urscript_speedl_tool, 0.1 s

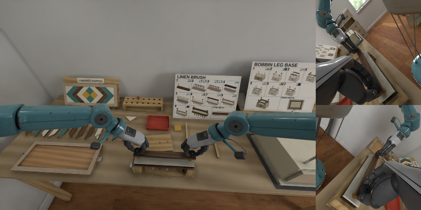R 148 505 251, 1 100 0, -99 1 10, 19, tips 16 30 124, 21 65 125, 3 64 124. L -88 502 264, -1 100 0, -100 -1 5, 19, tips 14 -28 124, 22 -64 125, 4 -61 124. Base. Camera 1426, 0 67 74, 100 0 0

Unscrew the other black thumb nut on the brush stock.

speedl(in_tool([0.000, 0.000, 0.000, -0.04, 0.03, -1.35]), a=5) # right
rq_move(243) # right
set_thumb([0.000, 0.000, 0.000]) # right
set_index([0.000, 0.000, 0.000]) # right
set_middle([0.000, 0.000, 0.000]) # right
speedl(in_tool([0.003, 0.002, 0.004, -0.02, -0.01, -1.34]), a=5) # left
rq_move(244) # left
set_thumb([0.000, 0.000, 0.000]) # left
set_index([0.000, 0.000, 0.000]) # left
set_middle([0.000, 0.000, 0.000]) # left
set_base([0.000, 0.000, 0.00])
